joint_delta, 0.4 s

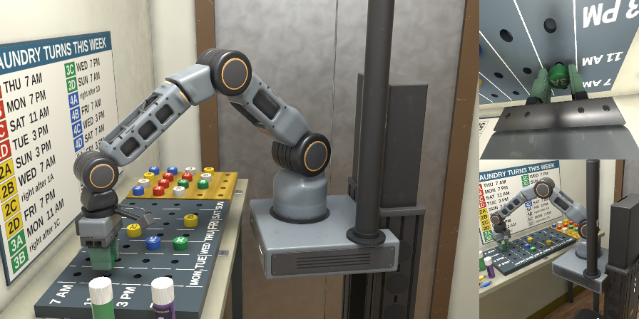R joints -29 40 86 0 54 39, 519 250 60, 0 0 -100, 19 98 0, 32. Torso joints 540. Base. Camera 328 1158 540, -9 -95 -29, -99 10 -2

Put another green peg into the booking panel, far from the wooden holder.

R500519503500477500490 B500500500
